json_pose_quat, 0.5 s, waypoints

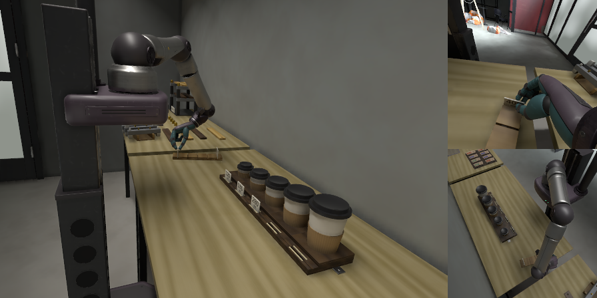R 287 361 49, -23 -40 -89, -93 35 9, 4, tips 15 37 124, 24 56 126, 6 56 126, -10 40 66, -22 39 59. Base. Camera -17 -851 448, 39 87 -30, 92 -39 7
{"arm": {"position": [0.287, 0.361, 0.049], "rotation": [0.215, 0.563, -0.792, 0.097], "gripper": 0.004, "thumb": [0.015, 0.037, 0.124], "index": [0.024, 0.056, 0.126], "middle": [0.006, 0.056, 0.126], "ring": [-0.010, 0.040, 0.066], "little": [-0.022, 0.039, 0.059]}, "base": [0.000, 0.000, 0.000]}

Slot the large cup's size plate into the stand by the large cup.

{"arm": {"position": [0.287, 0.361, 0.046], "gripper": 0.000, "thumb": [0.017, 0.051, 0.119], "index": [0.022, 0.048, 0.123], "middle": [0.006, 0.048, 0.122], "ring": [-0.010, 0.040, 0.063], "little": [-0.021, 0.039, 0.057]}}
